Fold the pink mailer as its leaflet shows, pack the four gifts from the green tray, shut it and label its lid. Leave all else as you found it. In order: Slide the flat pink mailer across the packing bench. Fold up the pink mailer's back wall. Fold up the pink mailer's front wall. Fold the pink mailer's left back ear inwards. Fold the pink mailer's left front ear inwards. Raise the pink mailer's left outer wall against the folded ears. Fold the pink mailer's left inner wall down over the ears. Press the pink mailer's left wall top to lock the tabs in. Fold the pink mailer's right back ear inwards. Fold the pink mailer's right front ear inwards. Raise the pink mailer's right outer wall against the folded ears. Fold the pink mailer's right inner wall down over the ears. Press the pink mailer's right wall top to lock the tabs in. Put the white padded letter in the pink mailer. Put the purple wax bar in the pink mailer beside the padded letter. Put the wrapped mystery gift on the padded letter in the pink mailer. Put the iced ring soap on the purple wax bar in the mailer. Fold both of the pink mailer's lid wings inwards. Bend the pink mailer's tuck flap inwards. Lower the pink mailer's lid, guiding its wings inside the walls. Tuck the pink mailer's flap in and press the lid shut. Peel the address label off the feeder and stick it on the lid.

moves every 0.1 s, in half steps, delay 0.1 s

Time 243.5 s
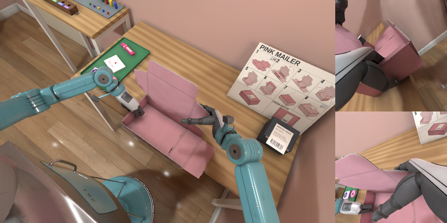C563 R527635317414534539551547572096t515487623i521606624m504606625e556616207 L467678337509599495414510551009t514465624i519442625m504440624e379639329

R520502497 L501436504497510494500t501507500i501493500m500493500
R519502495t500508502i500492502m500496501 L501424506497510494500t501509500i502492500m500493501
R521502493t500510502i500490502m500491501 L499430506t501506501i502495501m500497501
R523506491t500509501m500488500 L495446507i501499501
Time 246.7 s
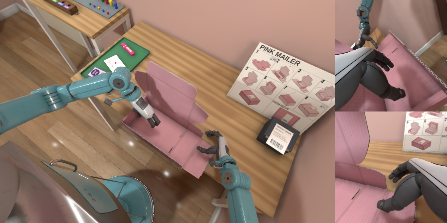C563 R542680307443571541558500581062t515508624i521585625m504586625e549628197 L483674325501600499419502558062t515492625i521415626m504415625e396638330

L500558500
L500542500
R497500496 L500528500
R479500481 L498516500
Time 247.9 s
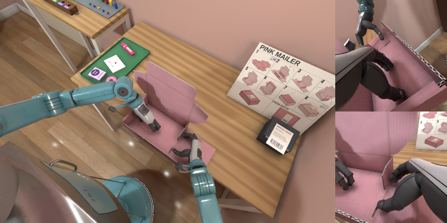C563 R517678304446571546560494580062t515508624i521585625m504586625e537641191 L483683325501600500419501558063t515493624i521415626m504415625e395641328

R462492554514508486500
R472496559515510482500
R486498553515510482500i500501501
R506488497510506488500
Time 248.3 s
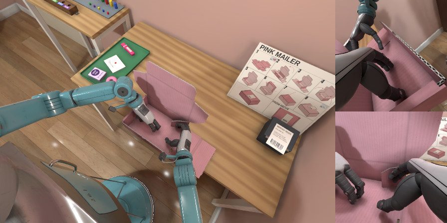C563 R511677316458571557564479574061t515508624i522585625m504585625e523653198 L483683325501600500419501558063t515492624i521414626m504415625e395641328

R527476437i500501500
R545476408e543446409
R556480411500500500500e549432410
R567484419 Li500500499
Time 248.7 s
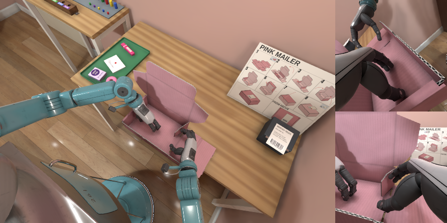C563 R520672300460571559564476573062t515508624i521585625m504586625e529644182 L483683325501600500419501558063t515492624i521415626m504415625e395641328

R572490425
R549500418
R515508407 Li500500501
R483512399 Li500500501
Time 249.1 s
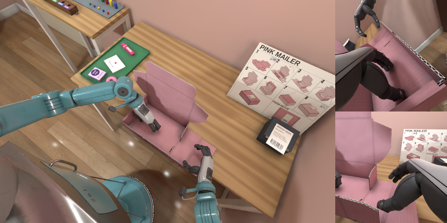C563 R530671282460570559564476573062t515508624i521586625m504586625e534628166 L483683325501600500419501558063t515492624i521414625m504415625e395641328

R465514400
R450520408
R440526420
R432532453 Lt500498501
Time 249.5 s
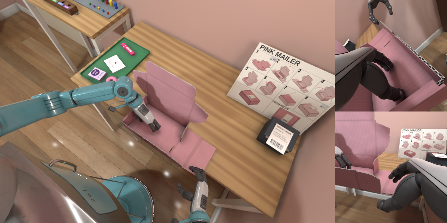C563 R520675263460570559564476573062t515508624i521586625m504586625e520622150 L483683325501600500419501558063t515492624i521415626m504415625e395641328

R434534492
R461528536
R492518566 Lt500498500
R513508577
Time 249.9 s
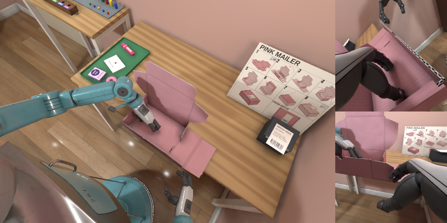C563 R511680265460570559564475573062t515508624i521586625m504586625e512629150 L483683325501600500419501558062t515492625i521415626m504415625e395641328

R521502576
R509496575
R490492572
R467486564i500501500e493544552
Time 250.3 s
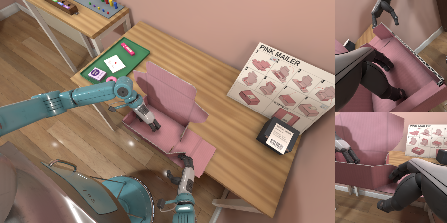C563 R513680283460571559564476573062t515508624i521585625m504586625e517642166 L483683325501600500419501558062t515492624i521415626m504415625e395641328

R451480552
R439480537
R431482522
R428486503
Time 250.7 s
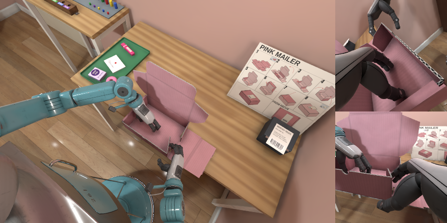C563 R500676291460571559564476573063t515508624i521586625m504586625e510650173 L483683325501600500419501558062t515492624i521415626m504415625e395641328

R431492488 Lt500497500
R456496488
Li500499499
Ri500498500
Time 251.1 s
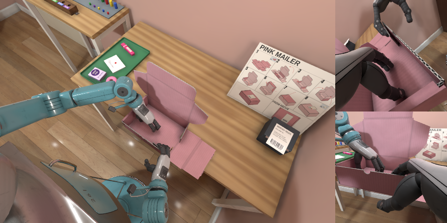C563 R491675289460570559564476573063t515508624i521587625m504586625e500652171 L483683325501600500419501558062t515492624i521415625m504415625e395641328

R500502500i500497500
Li500500501
R521502507t500498500i500499500m500502500
R561500519
R590496507 Li500501500
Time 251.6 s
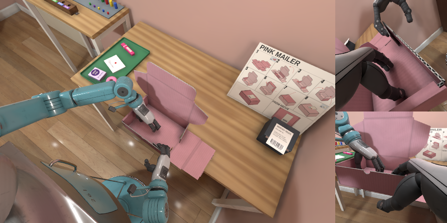C563 R494675290460570559564476573064t515507624i521586625m504587625e506651173 L483683325501600500419501558063t515492624i521414626m504415625e395641328

R591488474i500501500
R571488449503504504500t500501500i500499500m500498500 Lt499498500
R542494441508514511500
R518502447513520518500
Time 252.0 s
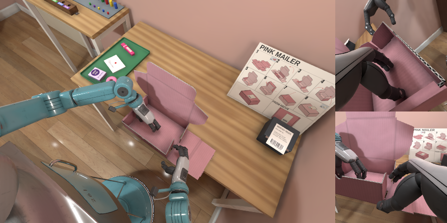C563 R511673284460569560566476571065t515507624i521586625m504587625e515642164 L483683325501600500419501558063t516492624i521414625m504415625e395641328

R503508455515524522500 Li500501499
R497512464515526522500
R491514469513526522500 Li500501500
R486518472513524522500
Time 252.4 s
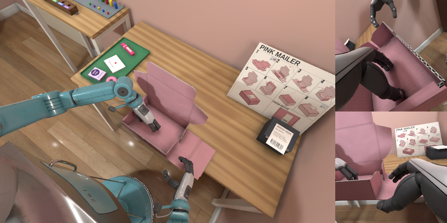C563 R512674276462555574581481556063t515507624i521586625m504586625e497641156 L483683325501600500419501558062t515492624i521415625m504415625e395641328

R482520474515524522500 Li500499501
R480522477516524524500
R477526481514524524500
R478540485513522522500 Lt499498501i500499500
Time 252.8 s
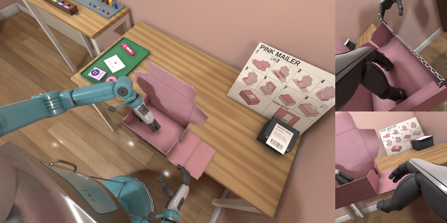C563 R508677270468540586592491539063t515507624i521586625m504586625e477641155 L483683325501600500419501558062t515492624i521415626m504415625e395641328

R478558489511520519500
R488574498508514511500
R496580513
R507564531500500502500
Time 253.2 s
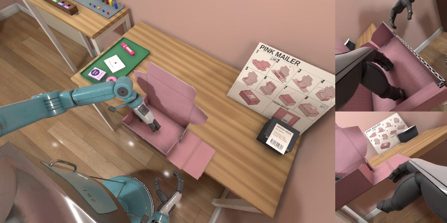C563 R505690269475531592596499527063t515507624i521586625m504586625e470645161 L483683325501600500418501558062t515492625i521414626m504415625e395641328

R517532550
R522504553498498500500 Lt499498500
R521486545496498499500 Li500502500m500501500
R520468527495494495500 Lt500493500i500505500m500503500
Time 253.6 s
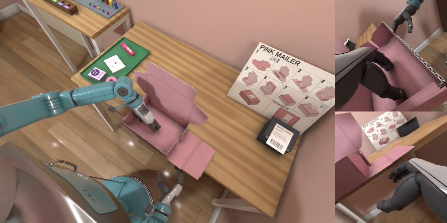C563 R508696279474531591596500528063t515507624i521586625m504586625e473651169 L483683325501600500418500558062t515492625i521414626m504415625e395641328

R521450507493488491500 Lt500489499i500508500m500504500
R519442495490482487500
R518442495489478483500 Lt500493500i500502500m499500500
R510456501494480485500 Lt500498500i500499500
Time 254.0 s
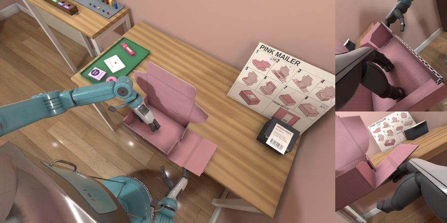C563 R512686280467538586593495537063t515507624i521585625m504586625e485649163 L483683325501600500419501558052t515486624i521420626m504418625e395641328

R504478501497488490500 Lt500501500i500497500m500498500
Ri501500500 Lt500503500
Li500496500m500498500
Lt500504500
